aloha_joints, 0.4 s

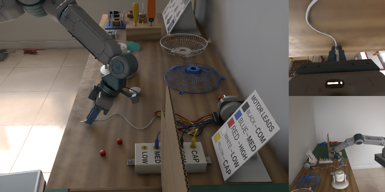R joints -8 74 -46 68 -146 -85 -31, 563 -155 22, -53 5 -85, -10 -99 1, 10. Torso joints 542. Camera 628 -920 589, 13 83 -54, 99 -15 -1
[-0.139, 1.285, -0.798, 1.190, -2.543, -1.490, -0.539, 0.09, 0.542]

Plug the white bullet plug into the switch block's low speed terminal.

[-0.219, 1.047, -0.875, 1.437, -2.493, -1.271, -0.592, 0.00, 0.542]
